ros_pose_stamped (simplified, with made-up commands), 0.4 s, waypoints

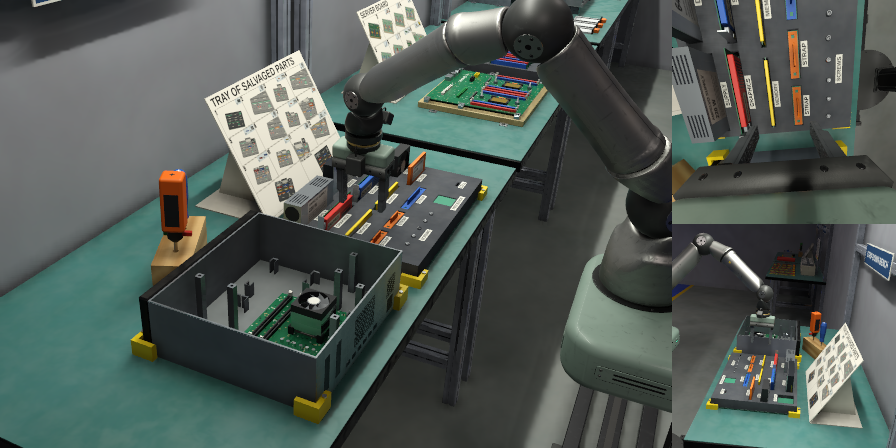R 569 5 131, 0 -8 -100, -100 3 0, 73. Base. Camera 92 1221 800, 35 -80 -49, -91 -42 3
pose: {position: {x: 0.5693, y: 0.0053, z: 0.1306}, orientation: {x: 0.697, y: -0.716, z: 0.028, w: 0.028}}
gripper: {position: 0.0728}
base: {forward: 0.0000, left: 0.0000, turn_left: 0.000}

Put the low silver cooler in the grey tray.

pose: {position: {x: 0.5554, y: 0.1524, z: 0.1386}, orientation: {x: 0.695, y: -0.715, z: 0.050, w: 0.053}}
base: {forward: 0.0000, left: 0.0001, turn_left: 0.000}
